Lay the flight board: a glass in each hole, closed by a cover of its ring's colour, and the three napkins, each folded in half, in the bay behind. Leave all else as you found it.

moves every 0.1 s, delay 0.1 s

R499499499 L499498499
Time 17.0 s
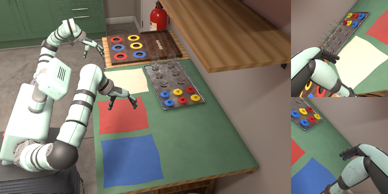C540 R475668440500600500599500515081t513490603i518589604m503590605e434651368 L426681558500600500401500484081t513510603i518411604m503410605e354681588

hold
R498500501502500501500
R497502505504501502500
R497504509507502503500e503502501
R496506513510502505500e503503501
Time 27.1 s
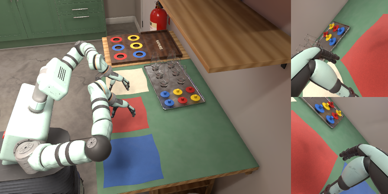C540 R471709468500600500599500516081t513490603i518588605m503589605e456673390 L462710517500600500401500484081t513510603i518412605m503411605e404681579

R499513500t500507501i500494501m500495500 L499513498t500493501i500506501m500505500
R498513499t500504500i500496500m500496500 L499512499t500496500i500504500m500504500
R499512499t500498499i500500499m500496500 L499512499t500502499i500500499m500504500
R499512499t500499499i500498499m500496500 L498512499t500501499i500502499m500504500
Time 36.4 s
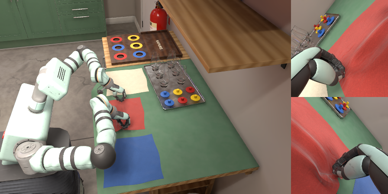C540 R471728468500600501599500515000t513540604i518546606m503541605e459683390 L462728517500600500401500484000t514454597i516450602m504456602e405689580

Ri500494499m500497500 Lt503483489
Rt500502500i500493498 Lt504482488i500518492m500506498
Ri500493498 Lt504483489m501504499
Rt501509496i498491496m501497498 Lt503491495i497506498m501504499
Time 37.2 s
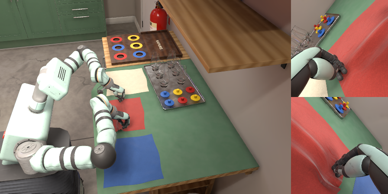C540 R471728468500600500599500515000t512545602i518542605m504537604e459682390 L462728517500600500401500484000t514442593i519458603m504465600e405688581

R499494500t503511495i498488495m500498498 L499492499t498527512i501494502m499488505
R499493500t502487502i500504499m499514503 L499491499t499531511i501490502m499487504
R499493499t502485503i500507501m499510504 L499491499t498526511i500493502m499488505
R499494499t501485503i500505500m499513505 L499493499t498531511i501489502m499487504
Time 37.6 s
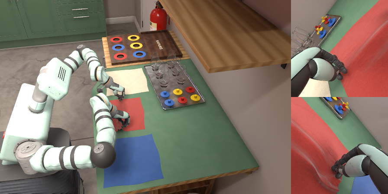C540 R471725468500600500599500515000t512545601i518545605m504535600e458681390 L462725517500600500401500484000t513451597i519456603m503458602e405687580

R498496499t501487504i499502500m499511505 Lt499522508i500493502m500492503
R497498499t500483503i500505500m499516505 L499498500t499527507i501488502m499487502
R497498500t499485504i500503501m499512506 Lt499516504i500495501m500495501
R497498500t499484503i500505500m499515505 L498498499t500510501i499494501m500493501
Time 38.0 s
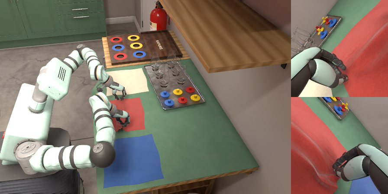C540 R470725468500600500599500516002t513533603i519550606m503546604e458680390 L462724517500600500401500484015t511474604i520446605m503447605e404687580

R497498499t499494501i500501500m500505501 L498497499t500503500i499499500m501498500
R497498499t500492500i500505500m500508500 L499497499500500499500t501507500i499494500m500493500
R497498499500500499500t500499500i499501500m501502500 Lt501501500i499499500m500499500
R497498500t501495500i499505499m500506500 L498498499t501506500i499494500m500494500
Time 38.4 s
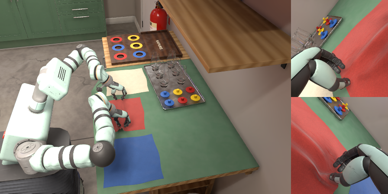C540 R469724468501600500599499515016t512525604i518554606m503554605e458680390 L462724517501600500401501484025t512479604i519442605m503442605e404687580

R497497500t501499500i499501499m500501500 Lt501501500i499499500m500498500
R497497499t500493500i500506500m500506500 Lt500507500i500494500m500493500
R497498499t500498500i500502500m500502500 L499498499t500502500i500499500m500499500
R497498499t500493500i500506500m500507500 L498497499t500507500i500494500m500494500
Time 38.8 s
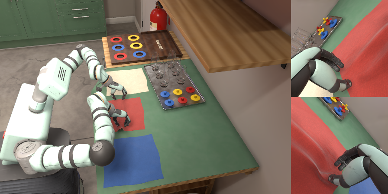C540 R468724468501600500599499515025t513521604i518558605m503558605e458679390 L462724517501600500401501484034t512484604i518438605m503437605e404686581

R497498499t500499500i500501500m500501500 Lt500501500i500499500m500499500
R497498500t500494500i500506500m500506500 Lt500506500i500494500m500494500
R497498500t500498500i500502500m500501500 L499498499500500499500t500501500i500499500m500499500
R497498499500500499500t500493500i500507500m500506500 Lt500506500i500494500m500494500
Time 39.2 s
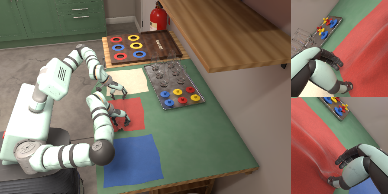C540 R467724468501600500599499515033t512517604i518563605m503563605e458678391 L461723517501600500401501484042t512488604i518433605m503433605e404686581

R497498499t500489500i500510500m500510500 L498497499t500511500i500490500m500490500
Rt500484500i500515500m500515500 Lt500516500i500485500m500485500
Rt500483500i500516500m500516500 Li500488500m500488500
R499498499
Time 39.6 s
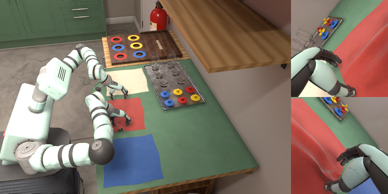C540 R467724468502600500599498516063t512502605i518578606m503577606e458678391 L461723517502600500401502484070t512502605i518419606m503420605e404686581

hold
hold
R499500499 L499501499
R499503500 L499503499
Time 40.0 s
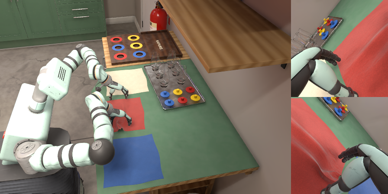C540 R467724468502600500599498516075t512495604i518583605m503582605e458678391 L461724517502600500401501484075t512505604i518417605m503417605e404686581

R499505500 L499504499
R499505499 L499504499
R499504499 L499504499
R499504499 L499504499
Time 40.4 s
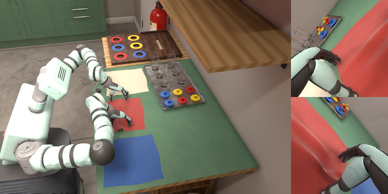C540 R467726468502600500599498515075t512495604i518583605m503582605e458679391 L461726517502600500401501484075t512505604i518417605m503417605e404687581

R499505499 L499504499
R499504499 L499504499
R499503500 L499502499
Rm500501500
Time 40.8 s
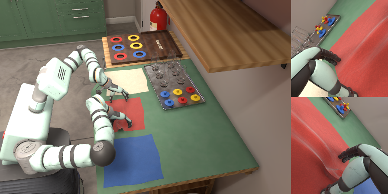C540 R467728468502600500599498515075t512495604i518583605m503583605e458680391 L461728517502600500401502484074t512504604i518417605m503417605e404688581

Rt501501500 L500501499t501500500
R499502499t501502500i500499500m501499500 Lt501499500i500501500m501502500
Rt501506501i500497500m501498500 Lt501494501i500503501
Rt501513502i500493501m500495500 Lt501487501i499508501m501504500
Rt501517501i500491501m500493500 Lt501482501i499511501m501506500
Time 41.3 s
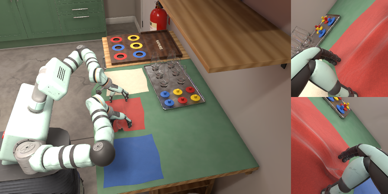C540 R467728468502600500599498515073t512496604i518580606m503583605e458680391 L461728517502600500401502484073t512503604i518419606m503417605e404688581

Rt501516501 Lt501482502
Rt501518501i500492501m500494501 Lt501483500i500508500m500506500
Rt501517500i500493500m500496500
Ri500493500m500497500 Lt502485499i500505499m500504500
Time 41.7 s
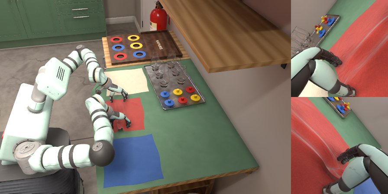C540 R466728468501600500599499516060t512502605i518574607m503575605e458681391 L460727517501600500401501484056t512495605i517428606m504425605e404688581

Rt501516500m500497500 Li500505499m500504500
Rt501516499i500494499m500497500 Lt501490499i500503499
Rm500497500 Li500502500m500503500
Rt501516499i500494500m500497500 Lt501493500i500499500
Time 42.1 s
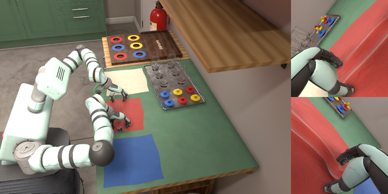C540 R466728468501600500599499516052t512506605i518568606m503572605e458681391 L460728517501600500401501485050t512493605i517433605m504428605e404688581

Rt501513499i500497500m500496500 Lt501498500i500496500m500499500
Rt501510500 Lt501503500i501493500m500497500
Rm500497500 Lt501503500
Rt501507500i500500499 Lt501503500
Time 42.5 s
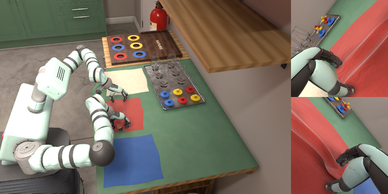C540 R466728468501600500599499516047t512508605i518566606m503568605e458681391 L461728517501600500401501484055t512494604i518427605m504427605e404688581

Rt501506500 Lt501501500i500501500m500500501
Rt501505500i500502500m500501500 Li500501500
Rt501502500i500504500m500503500
Rt501499500i500506500m500504500 Lt502501500m499500500
Rt501498500i500505500m500504500
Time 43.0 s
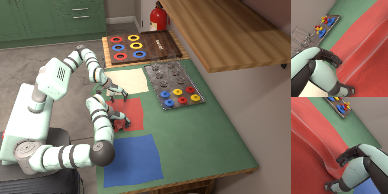C540 R467728468501600500599499516050t512507605i518570605m503570605e458680391 L461728517502600500401502484055t512495604i518427605m504427605e404688581

Rm500504500
Rt501500500i500499500m500502500 Lt502498500i500501500m500502500
Rt501501500 Lt501494500i500503500
Lt501488500i500507500m500504500
Lt502481498i499511499m500507499
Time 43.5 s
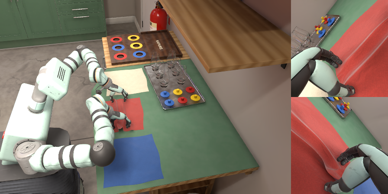C540 R467728468501600500599499516053t512507604i518571605m503572605e458680391 L461728517501600500401501485054t512494604i518429605m503427605e404688581

Rt501502500i500498500m500499500
Rt501505500i500497500 Lt502483498i500507499m500506499
Rt501511500i500493500m500496500 Lt501490499m500505500
Rt502518498i500489499m500494499 Lt500495500i500501500
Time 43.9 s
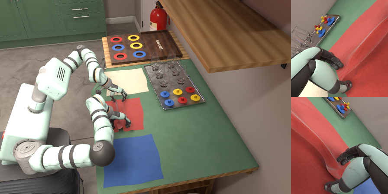C540 R466728468501600500599499516051t512507604i518569605m503572605e458680391 L461728517501600500401501484032t513481603i517439604m504434604e404688581

Rt502519498i500490499m500493499 Lt500497500
Rt502519498i500492499m500494500 Lt500499501i500498501m500500501
Rt501513499 Lt500504501i500496501m500497501
Rt501508499i500499500m500497500 Lt500507501i500494501m500496501
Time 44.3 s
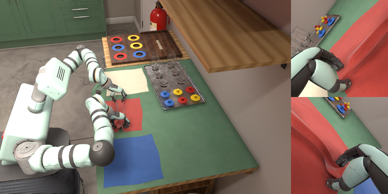C540 R466728468501600500599499516032t513516604i518558604m503565604e458680391 L461728517501600500401501484031t513481604i517439605m504437605e404688581

Rt501506499m500498500 Lt500508500i500494500m500496500
Rt500505500i500502501 Lt500509500m500496500
Rt500504500 Lt500510500
Rt500504500 Lt500511501i500498500m500497500
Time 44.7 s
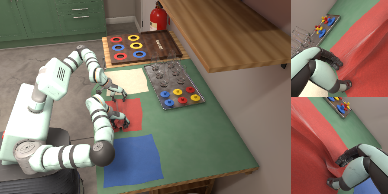C540 R466728468501600500599499516032t512515604i518558605m503562605e458680391 L461728517502600500401501484037t513483604i517433605m504433605e404688581

Rt500504500i500501500 Lt500511501
Rt500503500 Lt500511501m500497501
Rm500501501 Lt500507501i500502500m500500501
Rt500502500i500502500 Lt500499500m500501500
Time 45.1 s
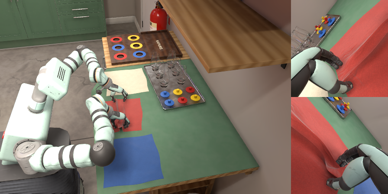C540 R466728468501600500599499516034t512515604i518560605m503562605e458680391 L461728517502600500401501484042t513486604i517432605m504431605e404688581

Rt501500500i500504500m500502500 Lt500492499i500506499m500503499
Rt500498500i500506500m500503500 Lt501486498i500508499m500505499
Rm500504500 Lt501489498
Rt500497500m500502500 Lt500492499i500502500
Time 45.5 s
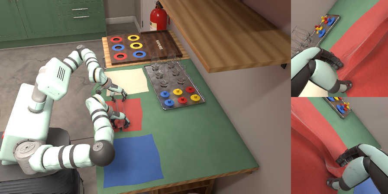C540 R466728468501600500599499516038t512515604i518565605m503565605e458680391 L461728517501600500401501484031t513481604i517440604m504435605e404688581

Lt500496500m500502500
Rt500499500i500499500m500499500
Rt500503500i500498500 Lt500500501i500498500
Rt501509500i500494500m500497500 Lt500504501i500497501m500499501
Rt501515498i500491499m500495499 Lt500506501i500496501
Rt501515498i500492499 Lt500506500
